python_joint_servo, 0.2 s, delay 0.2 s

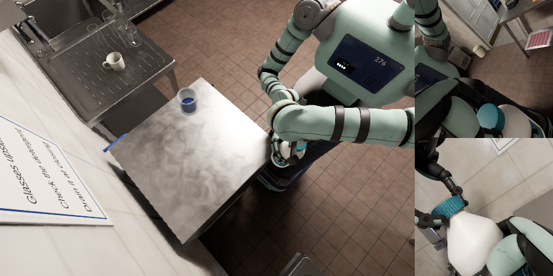R joints 13 13 -35 126 17 -52 114, 410 39 1216, 26 96 -13, 97 -26 0, 62, tips 15 -7 103, 16 69 105, 3 66 107. L joints 118 26 -104 68 -87 138 -26, 402 34 1295, 1 -5 -100, 87 -49 3, 31, tips 11 -12 104, 17 -56 106, 2 -54 105. Torso joints 440. Camera 738 34 1891, -23 -31 -92, -73 68 -4
right.servo_j([0.225, 0.219, -0.607, 2.202, 0.302, -0.903, 1.986])
right.gripper.move(0.062)
right.move_thumb(0.015, -0.007, 0.103)
right.move_index(0.016, 0.069, 0.105)
right.move_middle(0.003, 0.066, 0.107)
left.servo_j([2.055, 0.445, -1.819, 1.195, -1.513, 2.406, -0.446])
left.gripper.move(0.031)
left.move_thumb(0.011, -0.012, 0.104)
left.move_index(0.017, -0.056, 0.106)
left.move_middle(0.002, -0.054, 0.105)
torso.move(0.440)

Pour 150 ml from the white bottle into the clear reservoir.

right.servo_j([0.218, 0.215, -0.611, 2.209, 0.290, -0.900, 1.983])
right.gripper.move(0.047)
right.move_thumb(0.009, 0.001, 0.104)
right.move_index(0.017, 0.044, 0.101)
right.move_middle(0.004, 0.053, 0.103)
left.servo_j([1.824, 0.667, -1.521, 1.317, -1.232, 1.998, 0.647])
left.gripper.move(0.016)
left.move_thumb(0.017, -0.043, 0.096)
left.move_index(0.017, -0.036, 0.098)
left.move_middle(0.003, -0.045, 0.101)
